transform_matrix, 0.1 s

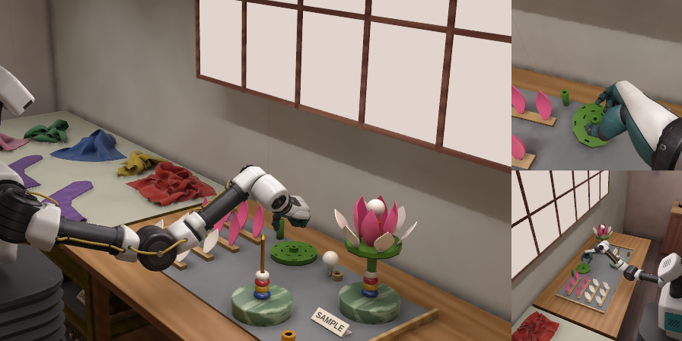R 765 -294 111, 16 47 -87, 99 -10 13, 28, tips 15 17 124, 15 77 126, 6 43 74, -10 40 66, -21 39 59. Base. Camera -442 -1709 915, 58 75 -33, 79 -61 1
matrix: 0.024 0.986 0.163 0.765 0.877 -0.099 0.471 -0.294 0.481 0.131 -0.867 0.111; gripper: 0.028; thumb: 0.015 0.017 0.124; index: 0.015 0.077 0.126; middle: 0.006 0.043 0.074; ring: -0.010 0.040 0.066; little: -0.021 0.039 0.059
base: 0.000 0.000 0.000

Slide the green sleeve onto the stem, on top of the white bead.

matrix: 0.054 0.975 0.216 0.800 0.878 -0.149 0.454 -0.244 0.475 0.165 -0.865 0.104; thumb: 0.016 0.017 0.124; middle: 0.006 0.044 0.073
